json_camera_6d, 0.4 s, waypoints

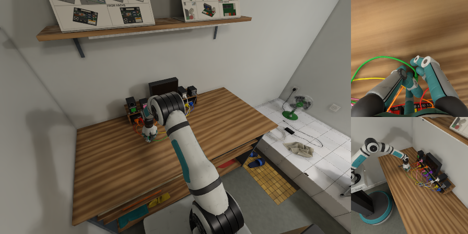R -184 161 1026, -3 71 70, -77 -46 43, 36, tips 0 28 100, 16 -5 147, 14 20 147, -14 20 147, -15 -5 147. Base. Camera 835, 0 -73 -68
{"arm": {"position": [-0.184, 0.161, 1.026], "rotation": [-0.632, 0.528, -0.568, -0.775, -0.462, 0.432], "gripper": 0.036, "thumb": [0.000, 0.028, 0.100], "index": [0.016, -0.005, 0.147], "middle": [0.014, 0.020, 0.147], "ring": [-0.014, 0.020, 0.147], "little": [-0.015, -0.005, 0.147]}, "base": [0.000, 0.000, 0.000]}

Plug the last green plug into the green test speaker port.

{"arm": {"position": [-0.194, 0.144, 1.017], "rotation": [-0.717, 0.475, -0.510, -0.697, -0.514, 0.500], "gripper": 0.035, "thumb": [0.000, 0.028, 0.099], "index": [0.016, -0.005, 0.147], "middle": [0.015, 0.020, 0.147], "ring": [-0.015, 0.020, 0.147], "little": [-0.015, -0.005, 0.147]}, "base": [0.000, 0.000, 0.000]}
